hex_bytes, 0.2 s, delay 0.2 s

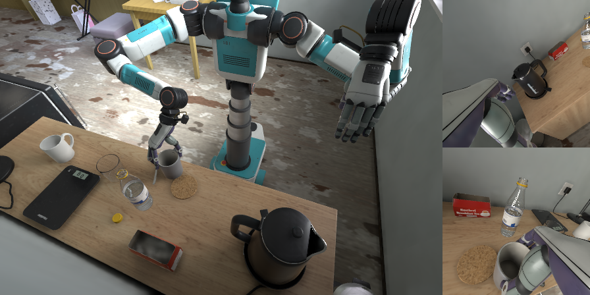R -213 615 436, 21 94 -26, -85 5 -53, 74, tips 14 6 123, 21 97 121, 4 93 123, -12 92 120, -28 92 103. L 283 371 373, 0 100 0, 36 0 93, 93, tips 15 10 122, 21 -103 119, 4 -105 123, -13 -106 119, -28 -102 98. Camera 1501, -3 78 62, 100 4 0

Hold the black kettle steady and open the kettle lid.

84B7F481A8008008005D4800800800800800800800800800800800800800800800800800800800800800000800800800800800800800800800800800800800800800
